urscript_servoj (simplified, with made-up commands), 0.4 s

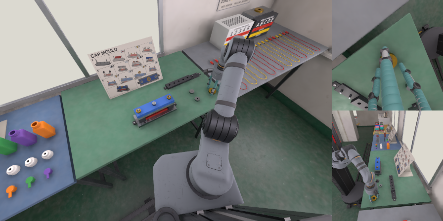R joints 24 2 54 77 -16 58 19, 609 -259 19, -1 0 -100, -87 -50 1, 67. Torso joints 723. Base. Head -8 57. Camera 10 159 743, 54 -7 -84, -13 -99 0
servoj([0.4197, 0.0276, 0.9433, 1.3387, -0.2725, 1.0133, 0.3295])
rq_move(121)
set_torso([0.723])
set_base([0.000, 0.000, 0.0000])
set_head([-0.1333, 0.9919])

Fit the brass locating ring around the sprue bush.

servoj([0.4195, 0.0279, 0.9427, 1.3399, -0.2716, 1.0103, 0.3301])
rq_move(167)
